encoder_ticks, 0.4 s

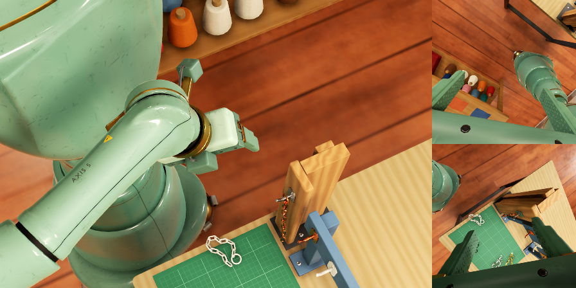R joints 105 24 -86 114 -109 84 -73, 372 29 401, 14 39 -91, 60 70 40, 79. L joints 20 110 -4 122 151 -113 65, 291 422 422, 0 0 -100, 0 -100 0, 110. Torso joints 497. Base. Camera 629 -251 1306, -28 28 -92, 72 69 -1
3239,2317,1074,3345,811,3004,1217,79,2274,3305,2005,3434,3771,767,2789,110,497,0,0,2048

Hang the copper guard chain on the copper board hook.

3069,2419,1099,3430,668,2847,1515,58,2272,3306,2006,3434,3771,767,2789,110,497,0,0,2048
